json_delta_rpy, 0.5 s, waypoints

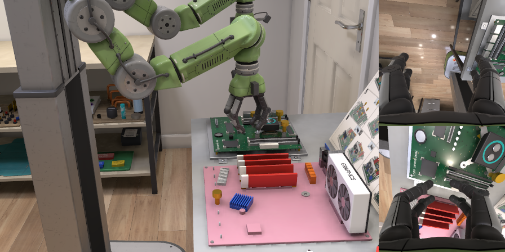R 428 -52 84, 1 0 -100, 92 39 1, 31, tips 19 -24 146, 18 23 146, -18 24 147, -18 -23 146. L 435 356 169, 0 0 -100, 13 -99 0, 126, tips 18 74 147, 18 -74 147, -18 -74 147, -18 74 147. Base. Camera 368 -1186 588, -8 91 -41, 100 7 -4

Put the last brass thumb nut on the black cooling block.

{"right": {"position": {"x": -46.5, "y": -199.1, "z": -5.5}, "rotation": {"roll": -0.7, "pitch": 0.0, "yaw": 33.0}, "index": {"index_x": 0.0, "index_y": 0.1, "index_z": 0.0}, "middle": {"middle_x": 0.0, "middle_y": 0.1, "middle_z": -0.1}, "ring": {"ring_x": 0.0, "ring_y": -0.1, "ring_z": -0.1}}, "left": {"position": {"x": -0.1, "y": -0.2, "z": 0.0}, "rotation": {"roll": 0.1, "pitch": 0.0, "yaw": 0.0}}}
